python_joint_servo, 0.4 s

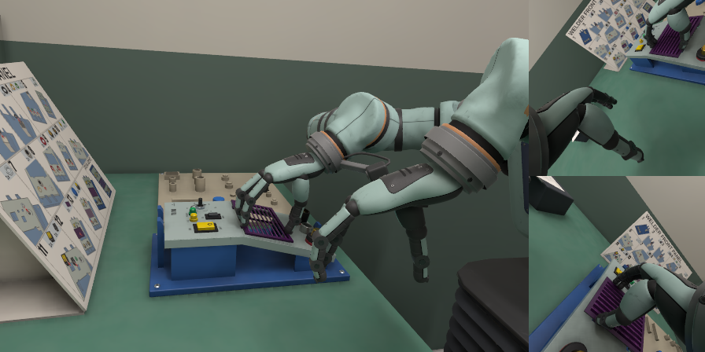R joints 86 49 -53 122 72 -115 113, 573 -62 67, 26 2 -97, 96 10 26, 57, tips 13 4 104, 20 74 105, 6 73 105. L joints 120 76 -83 132 97 -87 105, 503 133 105, 0 0 -100, -99 15 0, 81, tips 13 10 103, 17 -88 105, 3 -88 105. Torso joints 104. Base. Camera 661 447 294, -15 -94 -29, -99 13 7
right.servo_j([1.504, 0.847, -0.929, 2.134, 1.263, -2.006, 1.968])
right.gripper.move(0.057)
right.move_thumb(0.013, 0.004, 0.104)
right.move_index(0.020, 0.074, 0.105)
right.move_middle(0.006, 0.073, 0.105)
left.servo_j([2.098, 1.331, -1.442, 2.307, 1.701, -1.515, 1.837])
left.gripper.move(0.081)
left.move_thumb(0.013, 0.010, 0.103)
left.move_index(0.017, -0.088, 0.105)
left.move_middle(0.003, -0.088, 0.105)
torso.move(0.104)
base.move(0.000, 0.000, 0.000)

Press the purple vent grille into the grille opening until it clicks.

right.servo_j([1.503, 0.843, -0.930, 2.124, 1.257, -2.007, 1.977])
right.move_middle(0.006, 0.074, 0.105)
left.servo_j([2.097, 1.330, -1.442, 2.305, 1.701, -1.514, 1.836])
